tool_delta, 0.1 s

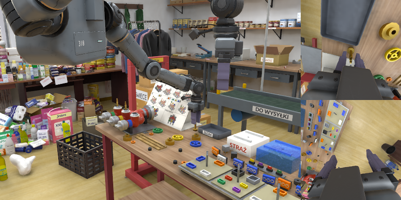R 203 153 772, 0 100 0, -27 0 -96, 94. L 260 548 1567, 0 100 0, -74 0 -67, 28. Base. Camera 606, 0 25 97, 100 2 0

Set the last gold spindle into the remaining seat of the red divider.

R500500500 L500500510500500500500 B500500500
